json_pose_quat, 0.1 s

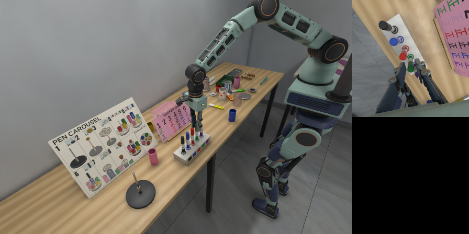R 393 473 903, 0 -1 -100, 97 -25 0, 28. Base. Camera -34 1035 1491, 57 -57 -60, -74 -66 -8
{"arm": {"position": [0.393, 0.473, 0.903], "rotation": [0.003, 0.790, 0.613, 0.000], "gripper": 0.028}, "base": [0.000, 0.000, 0.000]}

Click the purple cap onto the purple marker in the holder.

{"arm": {"position": [0.393, 0.468, 0.922], "rotation": [0.003, 0.788, 0.616, 0.000]}}
